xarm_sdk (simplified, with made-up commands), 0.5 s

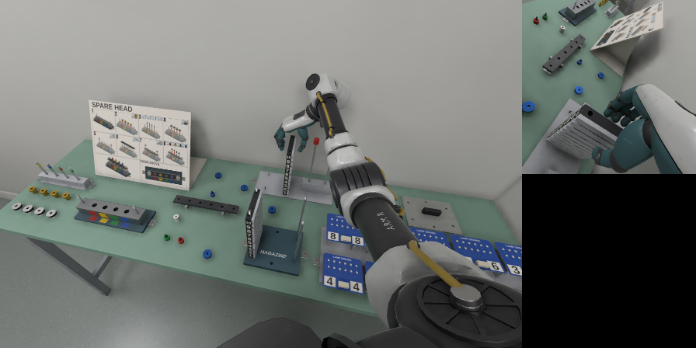R 579 -431 197, 0 0 -100, 64 76 0, 47, tips 15 16 124, 21 78 126, 4 77 125, -13 78 122, -28 80 109. Base. Head -28 45. Camera 68 -43 713, 62 -33 -71, -47 -88 0
arm.set_servo_cartesian([578.7, -431.5, 197.2, -179.9, 0.1, 139.9])
arm.set_gripper_position(413)
arm.move_thumb(15.0, 15.8, 124.5)
arm.move_index(21.2, 77.5, 125.7)
arm.move_middle(3.9, 77.4, 124.9)
arm.move_ring(-12.6, 77.9, 122.1)
arm.move_little(-27.6, 79.6, 109.0)
base.move(0.0, 0.0, 0.0)
head.move(-27.9, 45.1)

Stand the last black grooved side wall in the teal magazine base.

arm.set_servo_cartesian([578.6, -431.6, 197.3, -179.9, 0.1, 139.9])
arm.set_gripper_position(247)
arm.move_thumb(15.1, 25.7, 124.5)
arm.move_index(21.2, 66.5, 125.7)
arm.move_middle(3.9, 68.1, 125.7)
arm.move_ring(-12.6, 66.9, 121.5)
arm.move_little(-27.7, 69.5, 109.0)
base.move(-0.2, -0.1, 0.0)
